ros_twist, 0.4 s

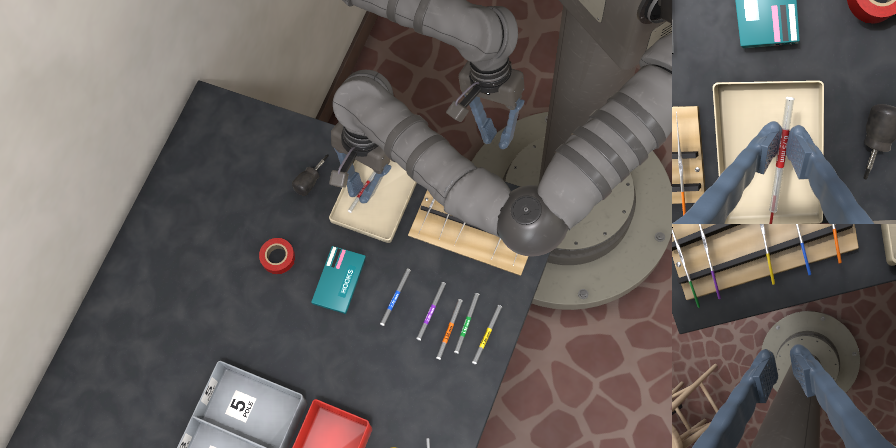R 272 61 862, 7 24 -97, 49 -85 -18, 14. L 525 9 860, 20 9 -98, 41 -91 0, 6. Camera 746 683 2447, -9 -38 -92, -84 52 -13

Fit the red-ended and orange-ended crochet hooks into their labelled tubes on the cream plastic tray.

right_twist: {linear: {x: -0.004, y: -0.002, z: -0.001}, angular: {x: 0.00, y: 0.00, z: 0.00}}
right_gripper: {position: 0.014}
left_twist: {linear: {x: 0.002, y: -0.009, z: -0.059}, angular: {x: 0.03, y: -0.03, z: -0.02}}
left_gripper: {position: 0.004}
